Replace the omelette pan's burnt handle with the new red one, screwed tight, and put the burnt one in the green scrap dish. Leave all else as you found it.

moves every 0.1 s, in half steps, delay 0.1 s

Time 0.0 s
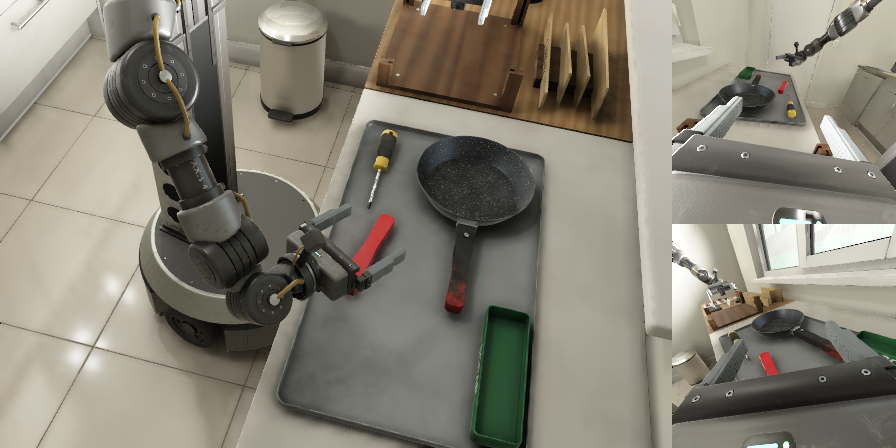C549 R529695413576507564565493424110e452636419 L574690555470507405405507530110e563630653

hold
B500500497
B500500491
B500500481
B500500472
R496500498 B500500463
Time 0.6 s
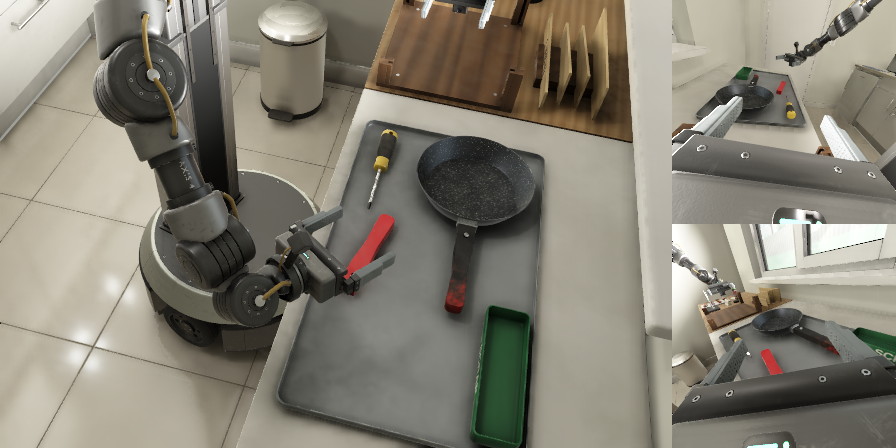C549 R524695411579507561562493422110e448636420 L574690551466507406406507534110e565630650

L499500496 B500500455
B500500446
R498500500 B500500440
B500500435
R498500500 B500500429
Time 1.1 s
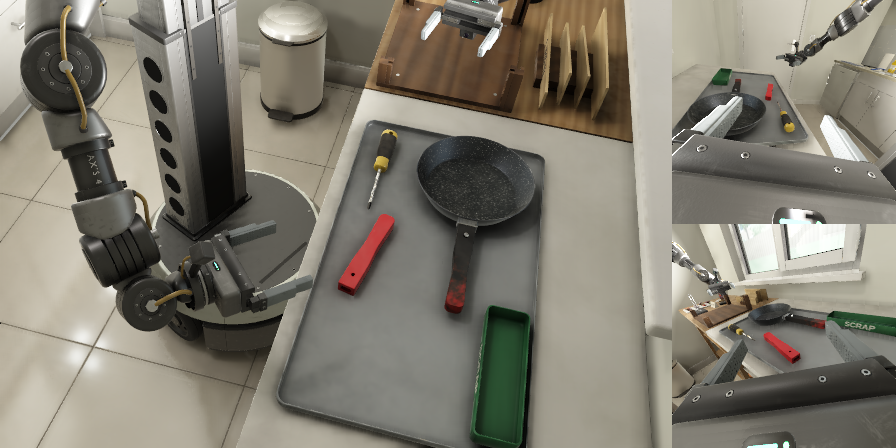C549 R494695400589507545545493411110e423636423 L570690527449507414414506551110e580630629

R498500500 B500500425
B500500422
B500500419
L498498500 B500500418
B500500418
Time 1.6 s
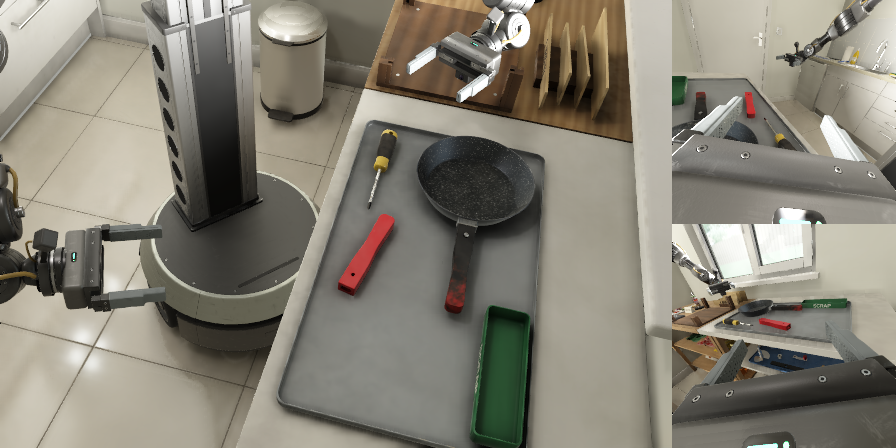C549 R447695395598507518518493402110e387636437 L557690495427507433433506574110e596630591

B500500418
L500500500 B500500422
B500500425
B500500430
B500500435
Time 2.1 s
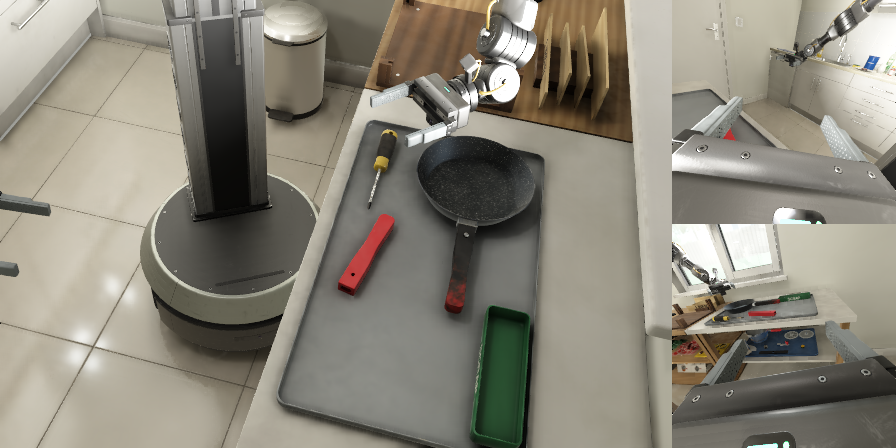C549 R400695405599507488489493401110e354636463 L534690468410507457457507590110e599630547

B500500440
B500500447
L502500502 B500500455
R502500500 B500500463
B500500472
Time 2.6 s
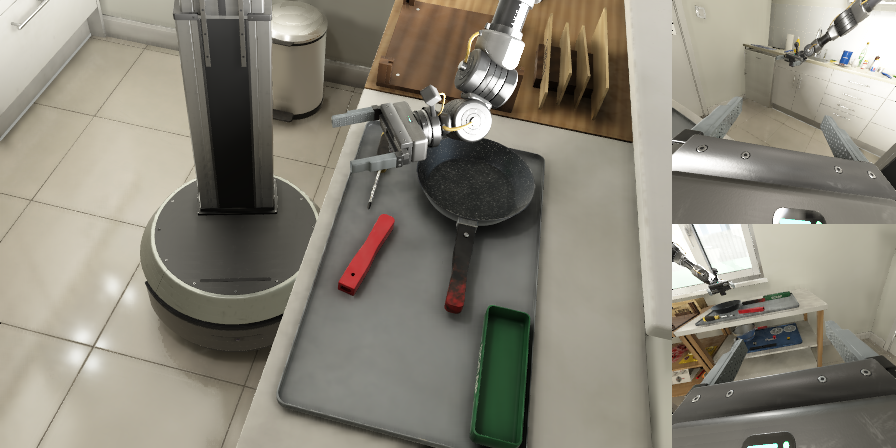C549 R370695419595507468469493405110e336636487 L515690454403507476476507597110e594630517

L502500500 B500500481
R502498498 B500500490
R504498499 L504500501 B504500497
B513500501
B525500501
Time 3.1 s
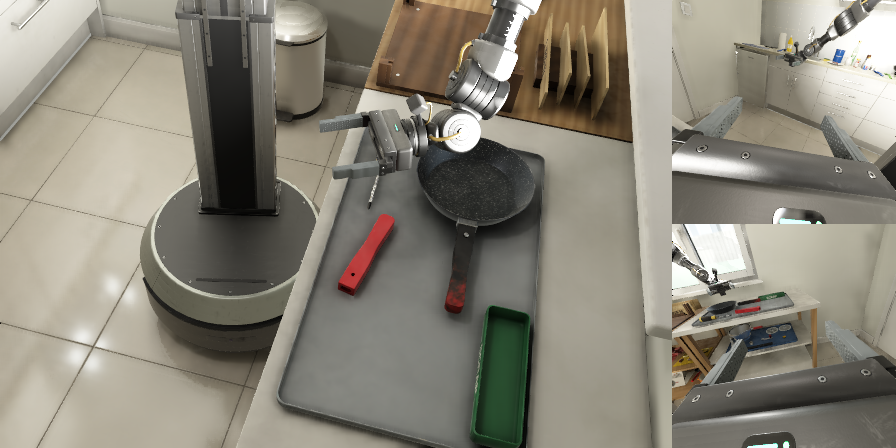C549 R364695422593507464464493407110e332636494 L510690451402507481481507598110e591630507

B537500500
R499506490 B548500500
B556500500
B561500500
B563500500
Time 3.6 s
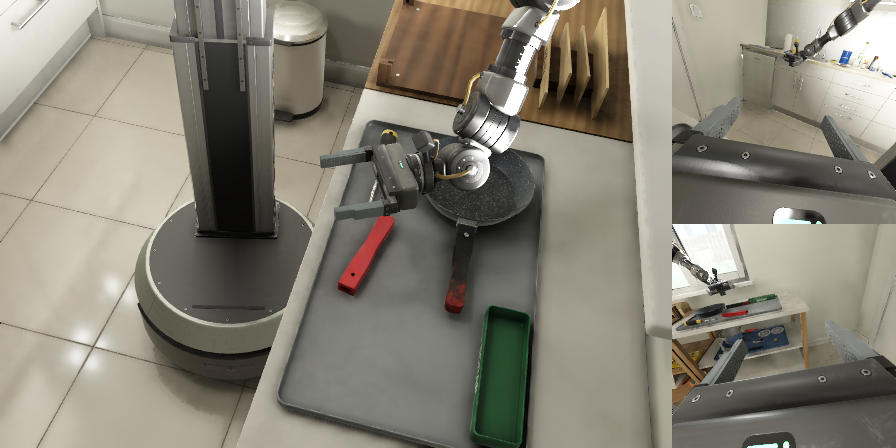C549 R364695398593507464464493407110e333636472 L510690426402507481481507598110e591630486

B563500500
B561500500
B556500500
B547500500
B537500500
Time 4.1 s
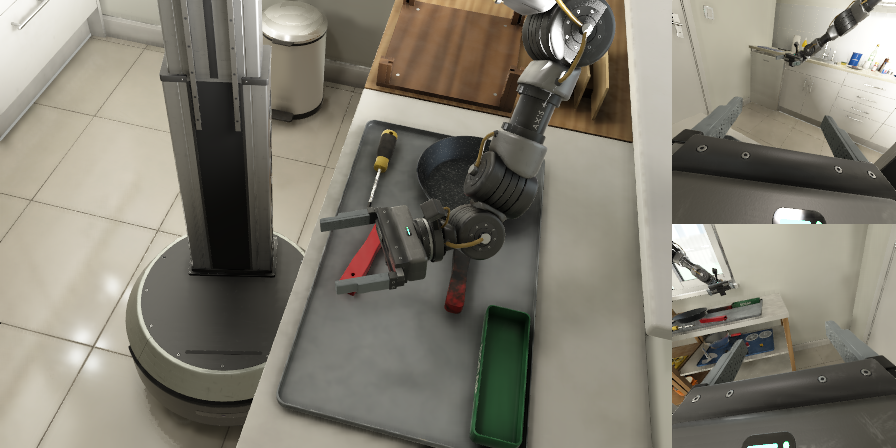C549 R365696365593507464464494407110e333636439 L511690393402507481481506598110e592630453

B526500500
B512500500
B503500503
B499500510
L499498504 B499500519
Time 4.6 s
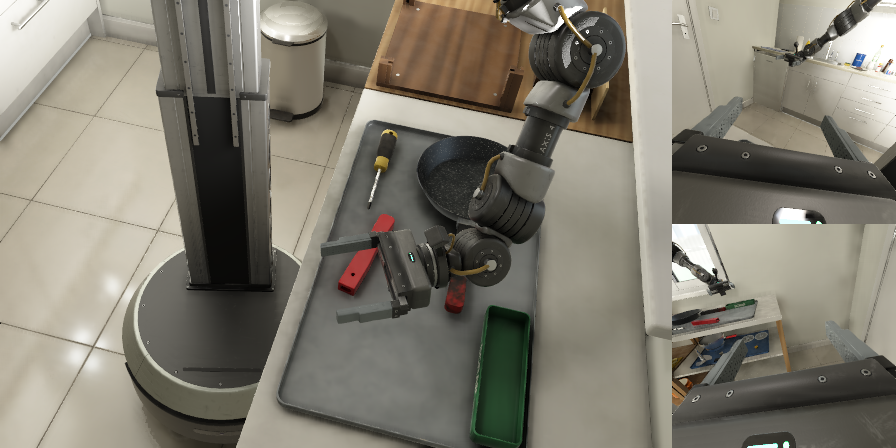C549 R365695356593507464465494407110e333636427 L511690385402507480481506598110e592630442

B500500528
R505502495 L502502496 B500500537
B500500545
L504500502 B500500552
B500500559
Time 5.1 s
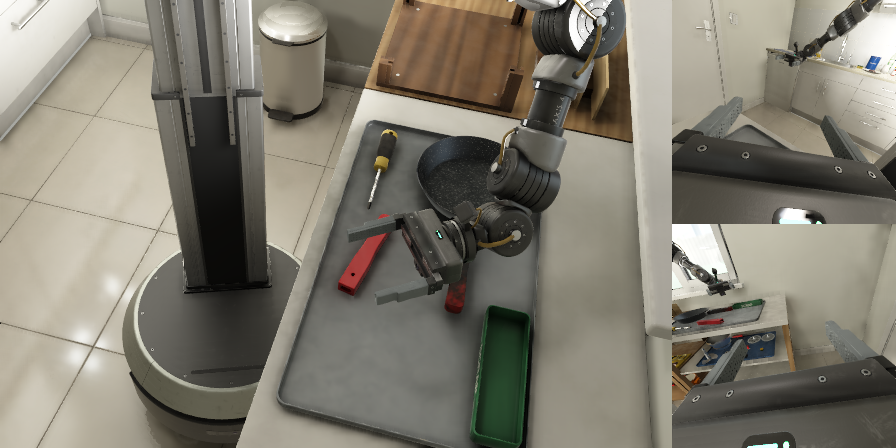C549 R384696345597507477477494403110e342636414 L525690393406507468468506595110e597630458

R502498502 B500500565
B500500570
L500500500 B500500575
B500500578
B500500580
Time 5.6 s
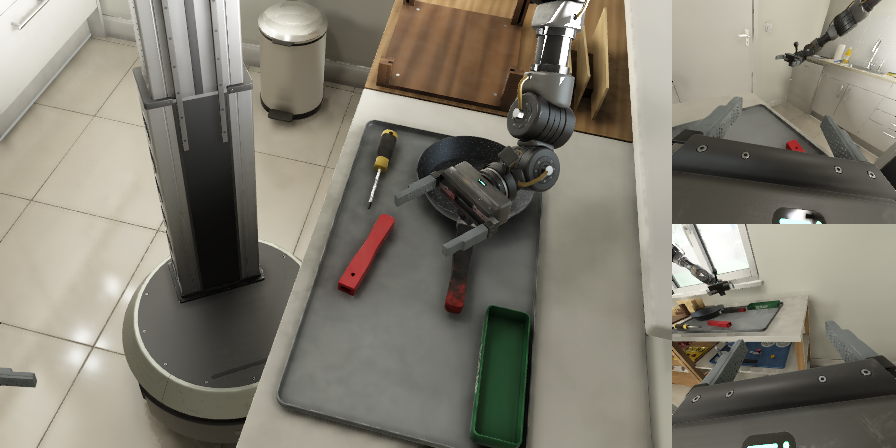C549 R424695332600507502503493400110e364636388 L547690415417507445445506583110e600630494

B500500582
B500500583
R500500500 B500500582
B500500580
R500500500 B500500578
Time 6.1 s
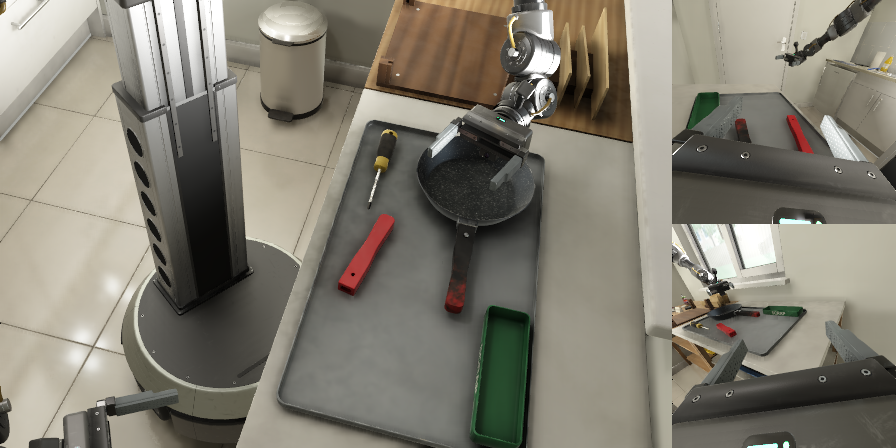C549 R474695330594507533533493406110e399636365 L566690446438507422422506563110e593630538

B500500574
B500500569
B500500564
B500500557
B500500551
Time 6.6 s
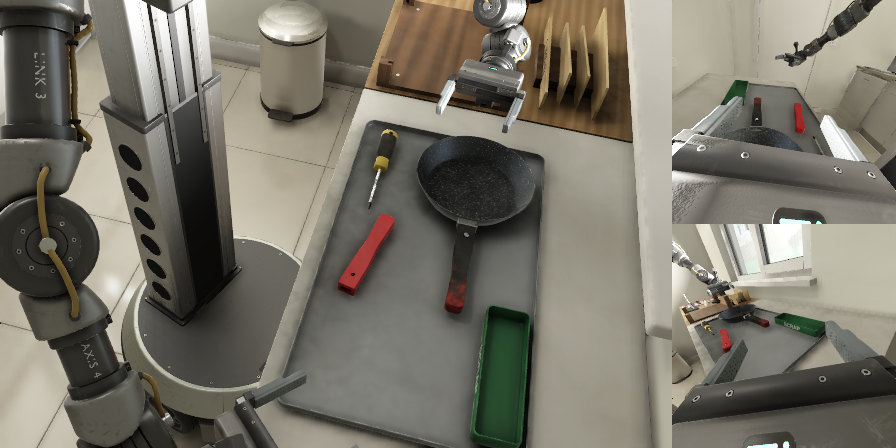C549 R515695340583507556556493418110e435636355 L574690477460507408409506540110e575630573

R498500498 B500500543
B500500535
R496500498 L500500498 B500500526
B500500518
R496500498 L501498496 B500500508
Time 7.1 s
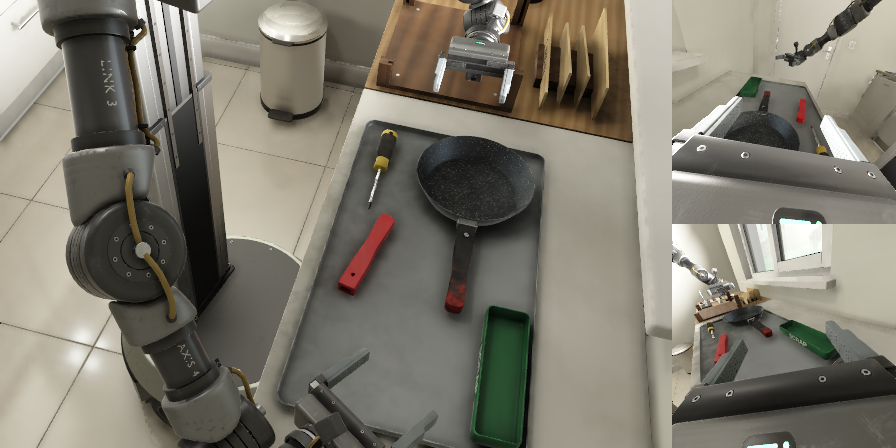C549 R535695349574507567567493426110e457636353 L575690493473507404404506527110e561630590

hold
hold
L498500500
hold
hold
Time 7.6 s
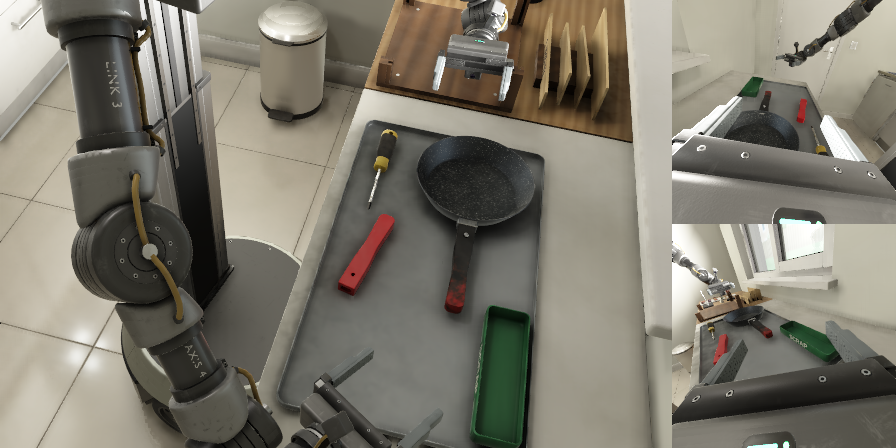C549 R536695350574507567568493427110e458636353 L575690493474507404404507526110e560630591

hold
hold
L500498500
R500498500e487500490 Le501504506
Re478502483 Le501506510
Re474504481 Le502508512
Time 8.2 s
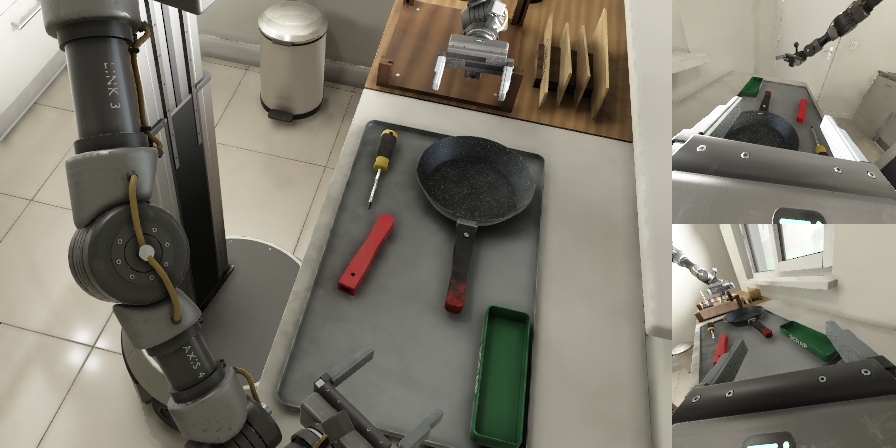C549 R536695350574507567568493427110e457636353 L575690493474507404404507527110e560630592

Re474506481 L500498500e502508512
Re474506481 Le502510514
Re472508480 Le502512516
Re472510480 Le502514516
Re470512480 Le502516518
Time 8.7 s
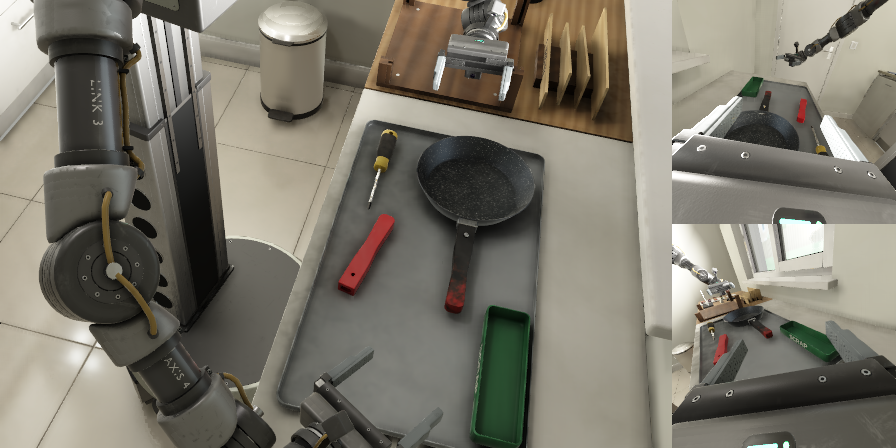C549 R536695350574507567568493427110e451638348 L575690493474507404404507526110e560632595

Re471512478 Le502516518
Re470514480 Le501518520
Re472516482 Le501518520
Re474518483 Le500520518
Re476516485 Le500520518
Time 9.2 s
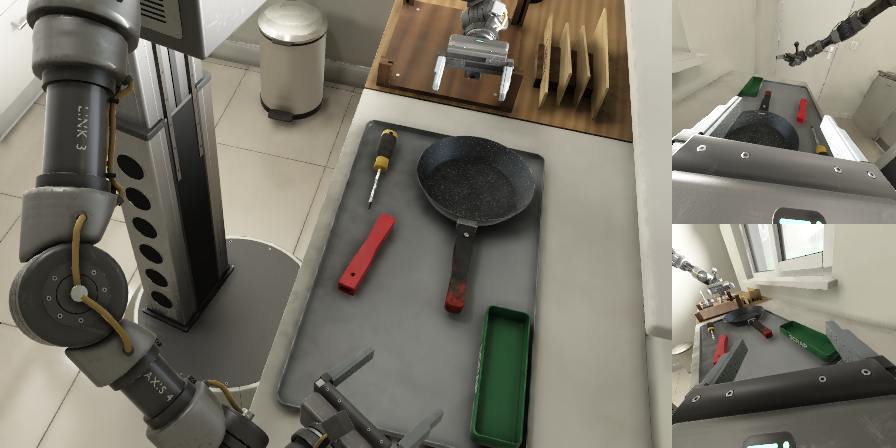C549 R536695350574507567568493427110e444641343 L575690493474507404404506526110e561637600

Re478518485 Le500520516
Re477518487 Le500520516
Re479518487 Le500520516
Re479520489 Le498522516
Re481520490 Le498522514
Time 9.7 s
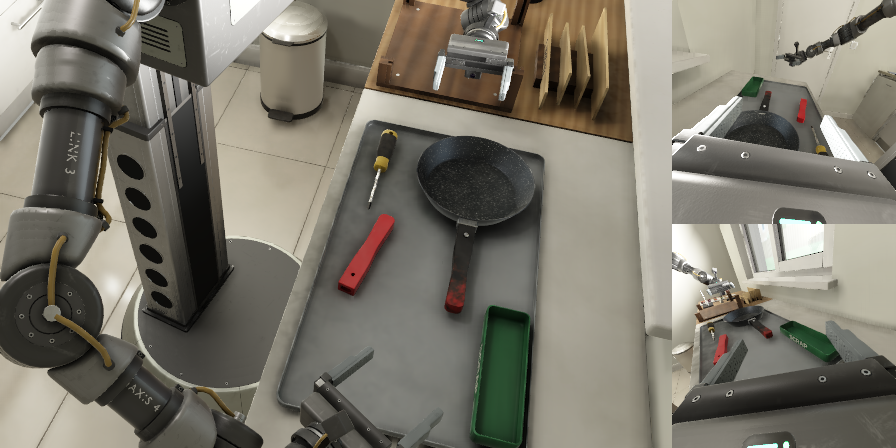C549 R536695350574507567568493427110e438646339 L575690493474507404404506526110e561642604

Re483520492 Le498520514
Re483518492 Le498520512
Re485520492 Le498522512
Re485520492 Le498522512
Re487520494 Le499520510
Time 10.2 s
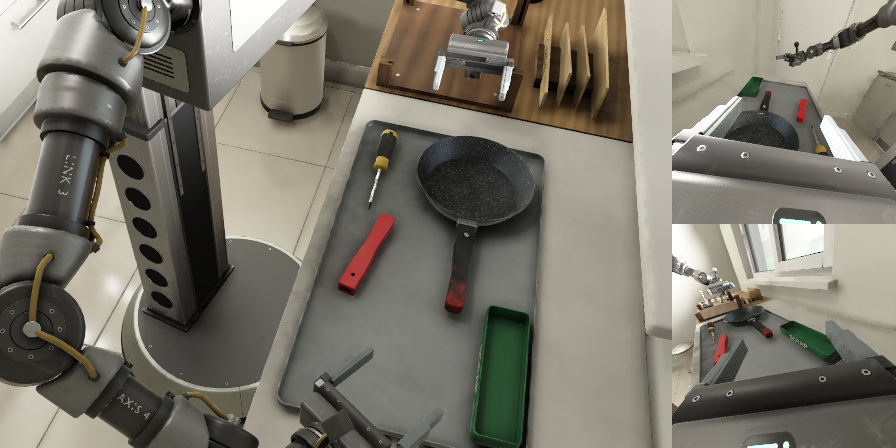C549 R536695350574507567568493427110e433651337 L575690493474507404404506526110e560647607

Re489516495 L500500500e499516508
Re492512497 Le499514506
Re494510497 Le499512506
R500502500e494510497 Le499510504
L500502500
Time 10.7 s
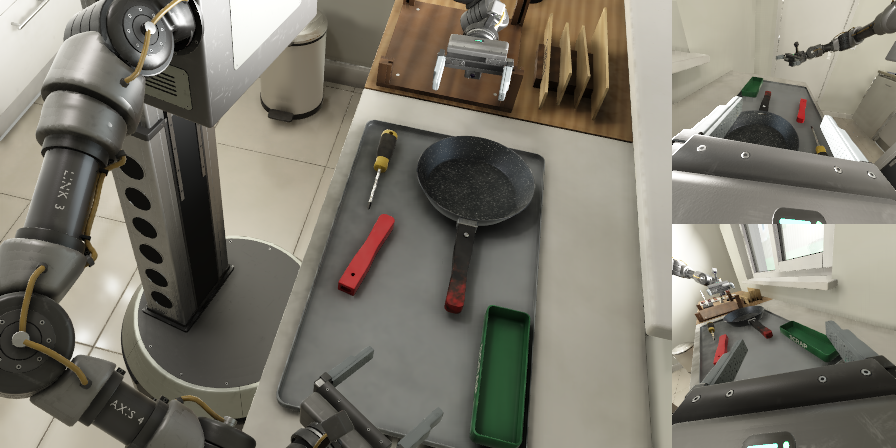C549 R536695350574507567568493427110e431654336 L575690493474507404404506527110e560651610

hold
hold
hold
hold
R500504516498498502460 L498488498502502500460
R500506534498496504460 L499472494506504499460
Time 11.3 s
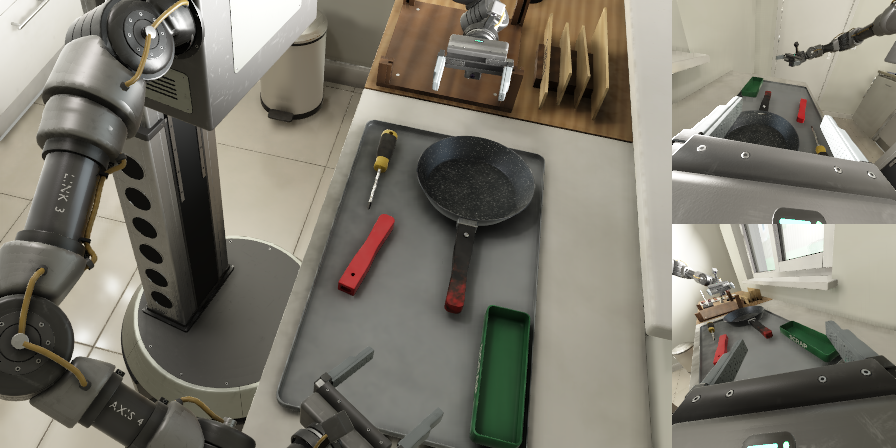C549 R536695350574507567568493427110e430655335 L575690493474507404404506527110e560652610

R500508561493494507460 L498448486510510497460
R502510581491490511460 L495430477515514496460
R505512605488486513465 L492416465523520495500
R505516622486484514500 L490420454529526492500
R504518631486484516500 L489450444536532488500
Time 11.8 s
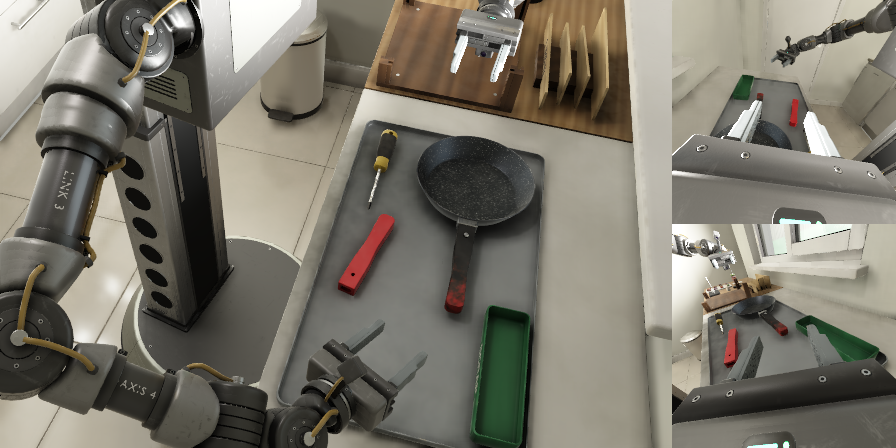C549 R537698370567518572574494433057e431653335 L573674487463521409408505539060e564646608

R504518631484484516500 L489486442538536485500
R504518628484484516500 L490524448536532484500
R504516629482484514500 L491546457530528486500
R502514629482484514500 L494550471521520491500
R502516631482484514500 L496540483513512494500
